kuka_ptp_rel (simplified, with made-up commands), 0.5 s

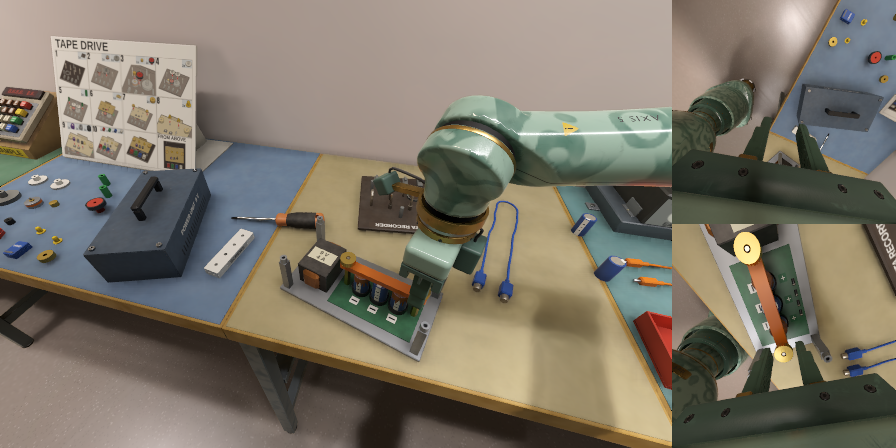R joints 117 36 -98 120 -112 102 -5, 433 -119 920, 0 0 -100, 83 -55 -1, 32. L joints 154 63 -109 101 -120 145 -108, 440 361 1124, 0 0 -100, 100 0 0, 36. Torso joints 218. Base. Head 0 43. Camera 203 0 1256, 73 0 -68, 0 -100 0

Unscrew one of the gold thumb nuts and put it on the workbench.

R: PTP_REL {A1 -5.38, A2 0.52, A3 6.13, A4 0.18, A5 -5.45, A6 6.20, A7 55.66}
